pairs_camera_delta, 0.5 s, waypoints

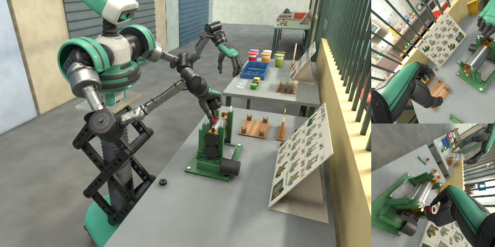R 110 -25 1114, 35 89 29, 35 -41 84, 9, tips 15 29 124, 15 62 126, 7 45 63, -10 43 56, -22 42 51. L 199 -242 1321, 0 90 43, -76 -28 59, 62, tips 15 -8 124, 21 -85 126, 4 -86 125, -13 -86 121, -27 -88 109. Base. Camera 706, -1 -90 -44

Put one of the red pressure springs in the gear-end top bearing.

R: position x=+0 y=+4 z=+2 rotation rx=+0.1 ry=-0.8 rz=-0.4 grip=-9 thumb thumb_x=+1 thumb_y=+11 thumb_z=-3 index index_x=+1 index_y=-11 index_z=-3 middle middle_x=+0 middle_y=+0 middle_z=+0 ring ring_x=+0 ring_y=+0 ring_z=+0 little little_x=+1 little_y=-1 little_z=+1 | L: position x=-1 y=-1 z=+1 grip=-1 thumb thumb_x=+0 thumb_y=+0 thumb_z=+0 index index_x=+0 index_y=+0 index_z=+0 middle middle_x=+0 middle_y=+0 middle_z=+0 ring ring_x=+0 ring_y=+0 ring_z=+0 little little_x=+0 little_y=+1 little_z=+0 | base forward=+0 left=+0 turn_left=+0.0
